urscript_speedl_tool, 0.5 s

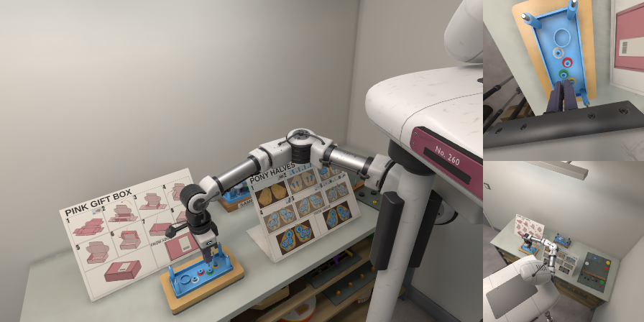R -166 640 598, 1 100 0, -49 0 87, 5. Base. Camera 730, -4 46 89, 100 9 0

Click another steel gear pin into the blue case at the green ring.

speedl(in_tool([0.000, 0.000, 0.020, 0.00, 0.00, 0.00]), a=5)
rq_move(255)
set_base([0.000, 0.000, 0.000])
